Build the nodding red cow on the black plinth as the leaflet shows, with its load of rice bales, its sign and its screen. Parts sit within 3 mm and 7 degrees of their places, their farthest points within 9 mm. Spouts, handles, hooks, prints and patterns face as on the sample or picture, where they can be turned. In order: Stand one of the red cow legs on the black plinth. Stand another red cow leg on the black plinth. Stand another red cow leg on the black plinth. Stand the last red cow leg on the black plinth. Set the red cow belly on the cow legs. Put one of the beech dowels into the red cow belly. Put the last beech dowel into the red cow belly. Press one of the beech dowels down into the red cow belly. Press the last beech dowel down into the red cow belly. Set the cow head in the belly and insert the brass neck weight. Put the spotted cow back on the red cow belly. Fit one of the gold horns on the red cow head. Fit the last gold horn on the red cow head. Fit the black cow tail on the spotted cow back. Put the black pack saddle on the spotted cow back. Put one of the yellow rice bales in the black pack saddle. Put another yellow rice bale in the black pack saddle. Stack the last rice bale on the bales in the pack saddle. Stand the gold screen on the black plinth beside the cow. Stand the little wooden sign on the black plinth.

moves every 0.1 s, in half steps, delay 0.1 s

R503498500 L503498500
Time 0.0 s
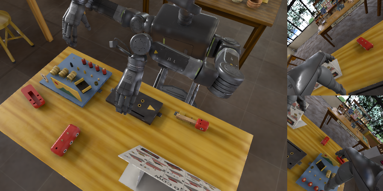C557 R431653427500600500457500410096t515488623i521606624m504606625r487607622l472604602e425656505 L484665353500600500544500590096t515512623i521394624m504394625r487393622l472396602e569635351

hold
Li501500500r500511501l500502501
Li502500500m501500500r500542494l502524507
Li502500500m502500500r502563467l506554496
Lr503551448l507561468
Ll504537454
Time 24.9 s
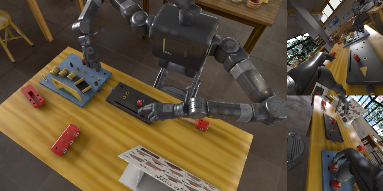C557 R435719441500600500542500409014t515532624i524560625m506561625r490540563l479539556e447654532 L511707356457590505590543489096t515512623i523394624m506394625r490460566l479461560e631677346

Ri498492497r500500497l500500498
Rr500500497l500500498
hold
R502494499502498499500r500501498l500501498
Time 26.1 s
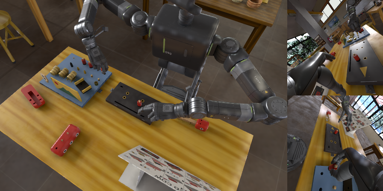C557 R450710424500600500558500419013t515531624i524559625m505560625r490542556l478542551e431659516 L511707356457590505590543490096t515512623i523394624m506394625r490460566l479461560e631677346

R589496422497478500500
R593496424497478500500
R595496430499478498500e456550361
R598496433500480500500e467542356
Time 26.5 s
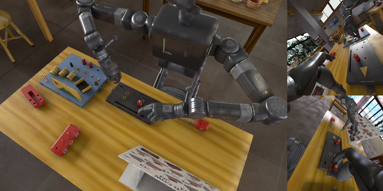C557 R469710408500600500570500429013t515531624i524559625m505560625r490542556l478542551e419671490 L511707356457590505590543490096t515512623i523394624m506394625r490460566l479461560e631677346

R601496436498480501500e483534347
R602498437497482500500
R602498440497482500500
R596502446497480500500
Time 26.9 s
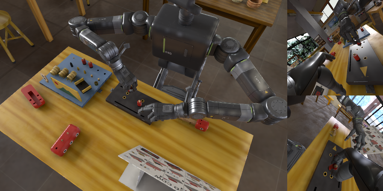C557 R489710394500600499579500439013t515531624i524559625m505560625r490542556l478542551e417678458 L511707356457590505590543490096t515512623i523394624m506394625r490460566l479461560e631677346

R565516465498482501500
R532528485500486500500
R509522498
hold
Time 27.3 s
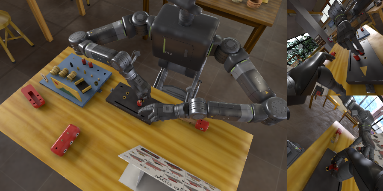C557 R501714387499600500586501448013t515531624i524559625m505560625r490542556l478542551e421682446 L511707356457590505590543490096t515512623i523394624m506394625r490460566l479461560e631677346

hold
hold
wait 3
R501498504
hold
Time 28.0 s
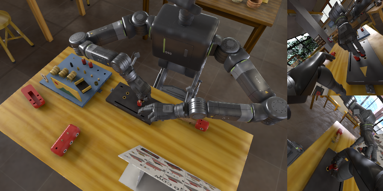C557 R501714387500600499586500449013t515531624i524559625m505560625r490542556l478542551e421682447 L511707356457590505590543490096t515512623i523394624m506394625r490460566l479461560e631677346

R500498503
hold
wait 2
R501502502
R501506502502498499500
